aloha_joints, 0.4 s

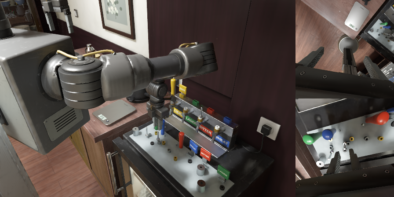R joints 86 31 -117 104 -63 -10 5, 471 -233 113, 0 0 -100, -39 -92 0, 25. L joints 170 15 -145 122 -32 54 -172, 384 186 560, 0 0 -100, 0 -100 0, 110. Torso joints 940. Base. Camera -228 -616 766, 72 45 -53, 50 -86 -4
[2.960, 0.259, -2.522, 2.124, -0.554, 0.942, -3.009, 1.00, 1.499, 0.536, -2.034, 1.818, -1.097, -0.181, 0.085, 0.23, 0.940, 0.000, 0.000, 0.000]

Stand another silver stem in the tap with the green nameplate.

[2.959, 0.258, -2.522, 2.123, -0.554, 0.942, -3.009, 1.00, 1.453, 0.523, -2.042, 1.764, -1.065, -0.201, 0.046, 0.23, 0.940, 0.000, 0.000, 0.000]
